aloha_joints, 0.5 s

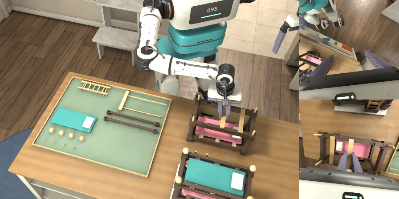R joints 91 26 -89 85 90 -82 -87, 534 -78 172, 9 15 -99, -56 -81 -17, 17. L joints -21 132 38 111 129 -84 41, 380 280 334, 0 0 -100, 0 100 0, 128. Torso joints 370. Base. Camera 1118 -606 1235, -57 19 -80, 31 95 0
[-0.374, 2.298, 0.659, 1.944, 2.252, -1.473, 0.714, 1.00, 1.582, 0.460, -1.549, 1.481, 1.576, -1.426, -1.520, 0.13, 0.370, 0.000, 0.000, 0.000]

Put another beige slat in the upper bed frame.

[-0.374, 2.299, 0.660, 1.944, 2.252, -1.473, 0.715, 1.00, 1.602, 0.357, -1.580, 1.362, 1.595, -1.528, -1.537, 0.06, 0.370, 0.000, 0.000, 0.000]
